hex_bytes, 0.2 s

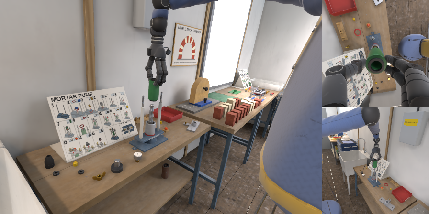R -17 174 907, 0 100 0, 57 0 -82, 45, tips 0 -34 176, 15 33 178, -15 34 178. Base. Camera 528, 3 33 94, 100 -9 0

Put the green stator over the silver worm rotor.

80D809880800800800CD2800800800800800800800800800800800800
